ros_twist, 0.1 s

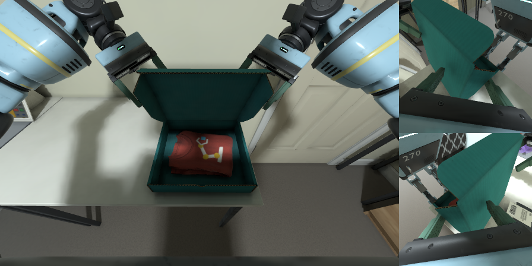R 534 -130 235, -43 61 -67, 65 72 24, 94. L 541 118 237, -41 -61 -68, -64 72 -25, 94. Base. Head 0 49. Camera 231 0 423, 66 0 -75, 0 -100 0

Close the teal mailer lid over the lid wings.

right_twist: {linear: {x: -0.004, y: 0.018, z: 0.001}, angular: {x: 0.00, y: 0.00, z: 0.00}}
right_gripper: {position: 0.094}
left_twist: {linear: {x: -0.008, y: -0.021, z: 0.000}, angular: {x: 0.00, y: 0.00, z: 0.00}}
left_gripper: {position: 0.094}
cmd_vel: {linear: {x: 0.000, y: 0.000}, angular: {z: 0.00}}
head: {pan: 0.00, tilt: 0.00}
